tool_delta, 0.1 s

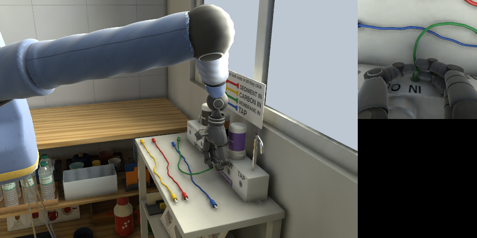R 136 593 1134, 0 100 0, -36 0 93, 1, tips 0 -16 160, 15 4 160, -15 12 160. Base. Camera 641, 0 33 94, 100 0 0

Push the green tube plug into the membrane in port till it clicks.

R501501498500500500511t500496499i500514499m500507499 B500500500
